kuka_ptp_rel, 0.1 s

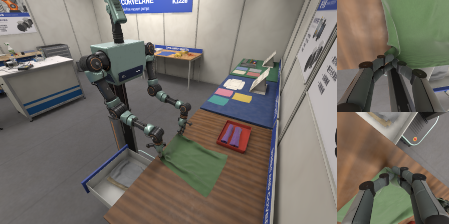R joints 11 -8 72 3 -87 -129, 458 -139 881, -7 17 -98, -64 75 17, 0, tips 0 -6 146, 12 5 147, -12 5 147. L joints 11 -8 72 2 -87 91, 457 137 881, -7 -17 -98, 0 -99 17, 0, tips 0 6 146, 12 -6 146, -12 -8 148. Torso joints 935. Base. Camera 927 -703 1716, -48 69 -55, 83 56 -2

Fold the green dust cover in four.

R: PTP_REL {A1 -0.47, A2 -0.02, A3 -0.10, A4 -0.04, A5 0.57, A6 -0.08}
L: PTP_REL {A1 -0.48, A2 0.04, A3 -0.07, A4 0.02, A5 0.55, A6 -0.10}
